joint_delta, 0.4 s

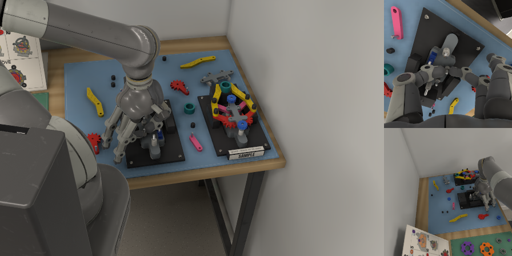R joints -59 71 -82 138 60 82 123, 411 -67 839, 2 -2 -100, -72 70 -3, 7, tips 0 -18 157, 30 96 176, 0 12 160, -30 95 176. Torso joints 734. Base. Camera -352 -259 1658, 70 6 -71, 14 -99 5

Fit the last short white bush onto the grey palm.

R500500500500500500500504t500497500i500500500m500502500r500500500 B500500500
